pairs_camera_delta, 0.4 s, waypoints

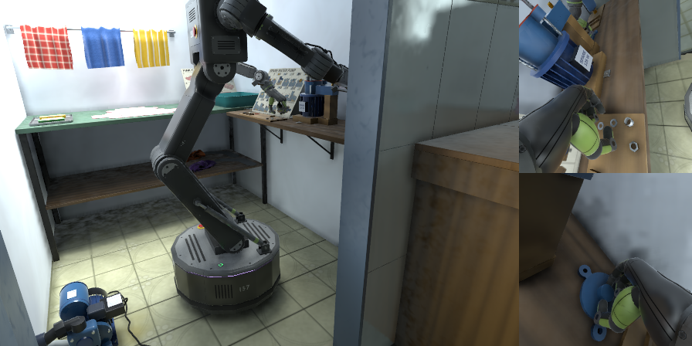R 459 -222 1449, 3 95 32, 64 -26 72, 14, tips 17 26 107, 17 66 108, 6 44 65, -9 40 58, -21 40 53. L 98 -310 1667, 3 95 33, -87 -14 47, 13, tips 17 -27 107, 17 -67 108, 6 -43 75, -10 -40 67, -22 -39 60. Base. Camera 1027, -3 -95 -32

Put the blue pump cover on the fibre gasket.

R: position x=-2 y=-40 z=-14 rotation rx=+0.0 ry=+0.3 rz=-0.1 grip=-14 thumb thumb_x=+0 thumb_y=+8 thumb_z=-3 index index_x=+2 index_y=-10 index_z=-5 middle middle_x=+0 middle_y=+0 middle_z=-1 ring ring_x=+0 ring_y=+0 ring_z=+0 little little_x=+0 little_y=+0 little_z=-1 | L: position x=+0 y=+0 z=+0 rotation rx=+0.0 ry=-0.4 rz=-0.2 thumb thumb_x=+0 thumb_y=+0 thumb_z=-1 index index_x=-1 index_y=+0 index_z=+0 middle middle_x=+0 middle_y=+0 middle_z=-1 ring ring_x=+0 ring_y=+0 ring_z=+0 little little_x=+1 little_y=-1 little_z=-1 | base forward=+0 left=+0 turn_left=+0.0
